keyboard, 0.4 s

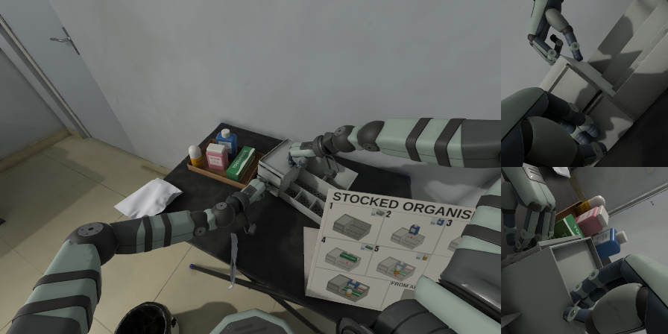R 152 469 456, -2 98 21, -90 -11 42, 0, tips 13 32 104, 20 45 105, 6 42 104, -8 36 47. L 55 559 410, 44 75 50, -51 66 -55, 6, tips 13 -30 104, 18 -48 105, 3 -48 105, -10 -49 102. Base. Head -12 46. Camera 1329, 0 73 69, 100 0 0

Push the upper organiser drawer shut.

L> a20 r33 s27
